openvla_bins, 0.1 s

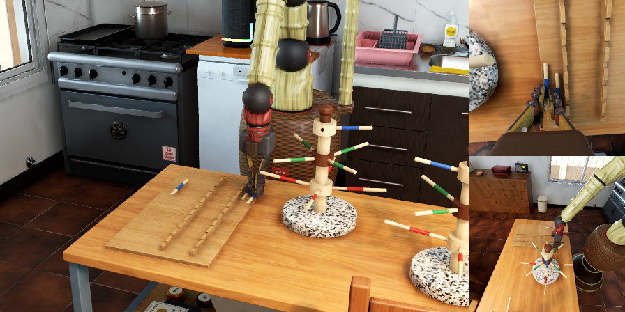R 63 98 1776, -1 93 37, -92 -15 35, 8. Base. Camera 795, 0 -92 -38

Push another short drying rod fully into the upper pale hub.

128 125 126 128 128 128 0 128 128 128
